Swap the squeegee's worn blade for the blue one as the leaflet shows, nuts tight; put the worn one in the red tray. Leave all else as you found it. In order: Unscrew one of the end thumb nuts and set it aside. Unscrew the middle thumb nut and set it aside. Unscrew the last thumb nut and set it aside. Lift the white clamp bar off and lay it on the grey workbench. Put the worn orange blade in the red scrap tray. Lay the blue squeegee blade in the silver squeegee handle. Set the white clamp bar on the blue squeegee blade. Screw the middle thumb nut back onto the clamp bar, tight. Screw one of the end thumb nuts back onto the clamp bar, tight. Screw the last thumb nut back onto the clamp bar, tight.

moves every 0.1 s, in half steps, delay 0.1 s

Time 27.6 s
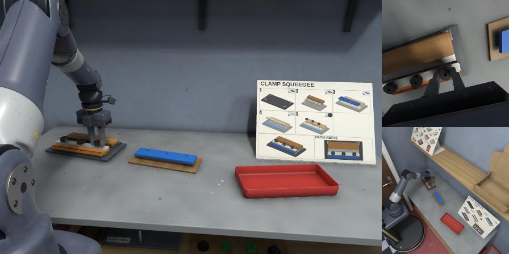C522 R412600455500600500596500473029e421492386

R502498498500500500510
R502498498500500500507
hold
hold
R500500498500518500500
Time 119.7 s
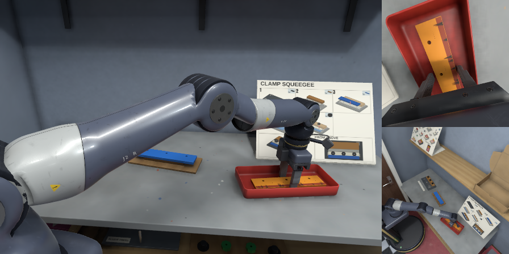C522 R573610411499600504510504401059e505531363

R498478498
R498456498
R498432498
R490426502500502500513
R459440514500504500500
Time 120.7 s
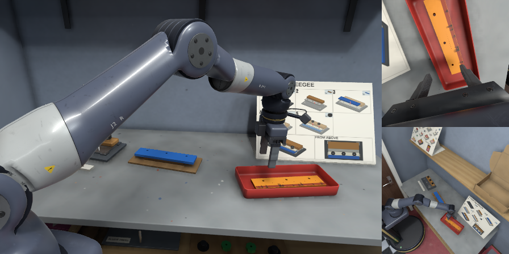C522 R554593418500600503503503400072e493505365

R396498535500510500500
R398498533500512500500
R394498535498512500500
R396498535498510500500
R398498533500510502500
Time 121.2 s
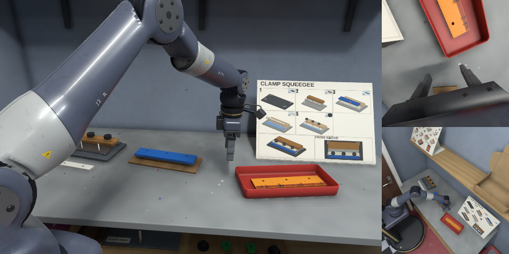C522 R526593428501600502493502400072e478492370

R398498533500510502500
R396498535498510500500
R398498535498510500500
R398498533500512502500
R400500531500512502500
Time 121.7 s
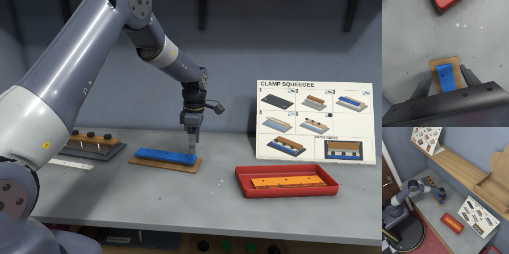C522 R498593437501600501483501401072e464487374

R408508532500510500500
R419518526500508500500
R449528516
R480528505
R496518500
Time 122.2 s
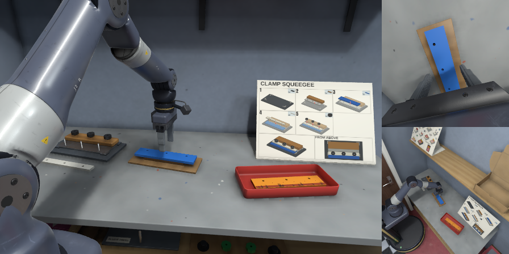C522 R476597444501600500475500403072e454488380

hold
hold
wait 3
R502500498
hold
R502498498
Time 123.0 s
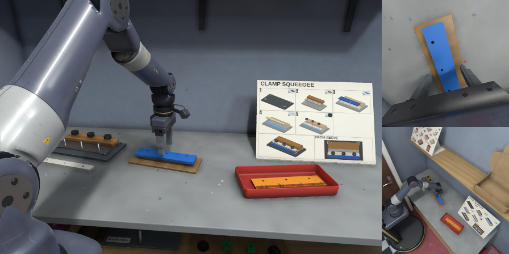C522 R475599445501600500475500403072e454489381

hold
hold
R498512498500502500500
R498524496
R498528496
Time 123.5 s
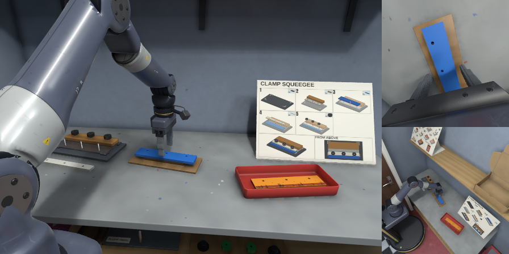C522 R476601445500600500474500403072e454490381

R500524498500502500500
R500518498
R500510498500500500474
R500504498
hold
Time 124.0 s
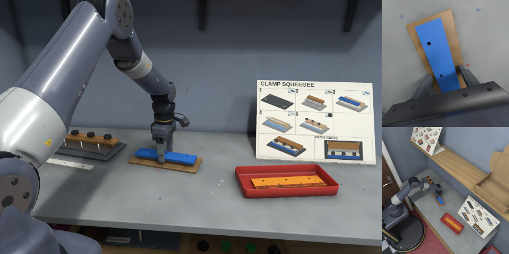C522 R475606444500600500474500404064e455493383

hold
hold
hold
R500498498500500500495
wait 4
R498480498
R498460498502500502500
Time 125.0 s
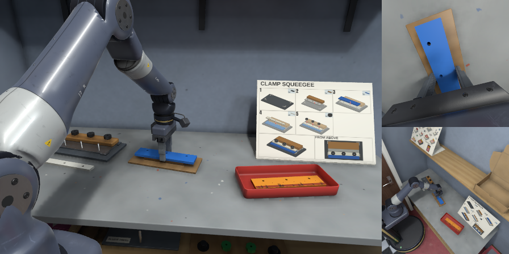C522 R475606444500600500474500404050e455493383

R494438500
R484428501
R448446508
R411476512
R391494515
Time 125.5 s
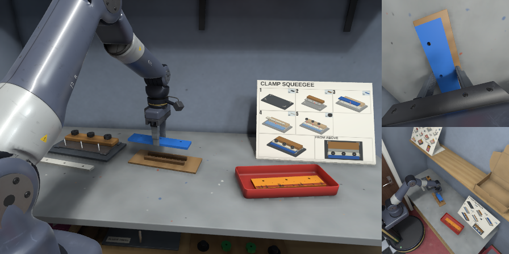C522 R467592446500600501474500404050e451485378

R391498515
R391498517
R393498515
R395498515
R391498515
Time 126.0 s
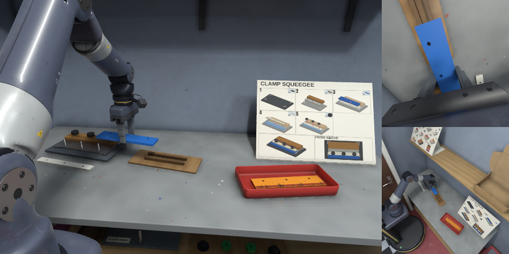C522 R438592450500600500474500404050e436484380

R391498517
R395498515
R395498515
R393498515
R403504514
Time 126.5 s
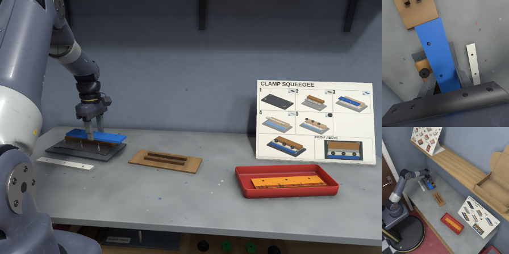C522 R408592455500600500474500404050e421488383

R415510512
R448522508
R478528501
R496518500
hold
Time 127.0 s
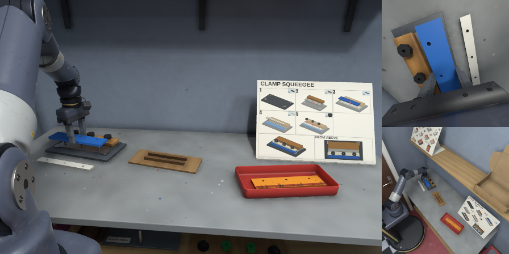C522 R393598457500600500474500404050e412495386

hold
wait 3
R504498498
hold
hold
hold
